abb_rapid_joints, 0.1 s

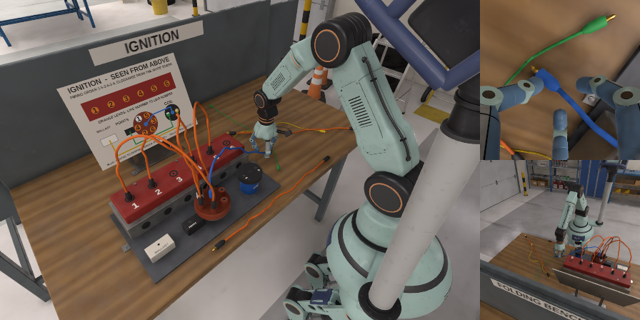R joints 16 29 108 -1 35 -90, 441 -142 886, -1 -4 -100, 27 96 -4, 43, tips 0 -30 146, 25 15 147, -25 15 147. Torso joints 275. Base. Camera 31 580 1621, 43 -58 -69, -80 -60 1
MoveAbsJ [15.9,29.4,107.7,-0.5,35.1,-89.8], vmax, fine, tool0;
g_MoveTo 43.1;
Set_thumb [0.0,-29.9,146.5];
Set_index [25.5,14.8,146.9];
Set_middle [-25.3,14.8,146.5];
Set_torso [275.3];
Set_base [0.0,0.0,0.0];

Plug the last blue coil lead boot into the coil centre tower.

MoveAbsJ [16.8,30.3,107.8,1.0,34.3,-92.4], vmax, fine, tool0;
g_MoveTo 43.2;
Set_thumb [0.0,-29.5,146.8];
Set_index [25.1,14.8,146.9];
Set_middle [-24.9,14.4,146.5];
Set_base [0.2,0.0,0.0];
